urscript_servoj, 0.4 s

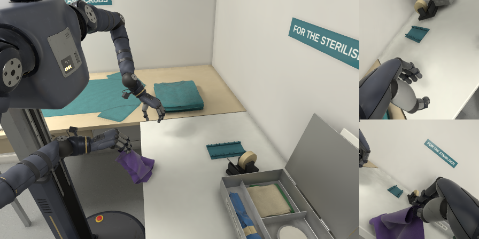R joints -17 31 -73 117 -89 -51 90, 245 17 1022, 61 27 -75, 68 30 67, 0, tips 15 36 126, 21 51 126, 4 50 127, -12 47 122, -27 49 110. L joints 20 79 -86 124 -21 -41 97, 294 309 953, 0 0 -100, -99 16 0, 45, tips 15 -17 124, 21 -77 125, 4 -76 125, -12 -77 121, -28 -80 109. Torso joints 937. Base. Camera 496 -663 1611, -6 83 -56, 100 6 -1
servoj([-0.2988, 0.5409, -1.2665, 2.0442, -1.5541, -0.8962, 1.5725]) # right
rq_move(255) # right
set_thumb([0.015, 0.036, 0.126]) # right
set_index([0.021, 0.051, 0.126]) # right
set_middle([0.004, 0.050, 0.127]) # right
set_ring([-0.012, 0.047, 0.122]) # right
set_little([-0.027, 0.049, 0.110]) # right
servoj([0.3461, 1.3848, -1.5096, 2.1692, -0.3600, -0.7136, 1.6879]) # left
rq_move(136) # left
set_thumb([0.015, -0.017, 0.124]) # left
set_index([0.021, -0.077, 0.125]) # left
set_middle([0.004, -0.076, 0.125]) # left
set_ring([-0.012, -0.077, 0.121]) # left
set_little([-0.028, -0.080, 0.109]) # left
set_torso([0.937])
set_base([0.000, 0.000, 0.0000])

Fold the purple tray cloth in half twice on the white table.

servoj([-0.2830, 0.4965, -1.2660, 1.9045, -1.6180, -0.9223, 1.6864]) # right
set_thumb([0.016, 0.049, 0.122]) # right
set_index([0.020, 0.043, 0.124]) # right
set_middle([0.004, 0.045, 0.124]) # right
rq_move(137) # left
set_index([0.021, -0.076, 0.125]) # left
